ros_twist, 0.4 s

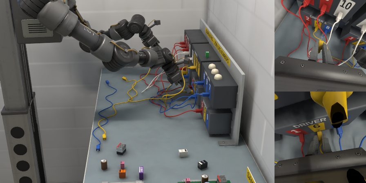R 685 15 56, 59 -3 -81, -6 -100 -1, 13. L 590 228 180, 64 10 -76, 15 -99 0, 13. Base. Camera 326 -1671 813, 6 91 -41, 100 -8 -2

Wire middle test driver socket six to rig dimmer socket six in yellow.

right_twist: {linear: {x: 0.035, y: -0.002, z: 0.000}, angular: {x: 0.00, y: 0.00, z: 0.00}}
right_gripper: {position: 0.000}
left_twist: {linear: {x: 0.000, y: 0.000, z: 0.000}, angular: {x: 0.00, y: 0.00, z: 0.00}}
left_gripper: {position: 0.000}
cmd_vel: {linear: {x: 0.000, y: 0.000}, angular: {z: 0.000}}
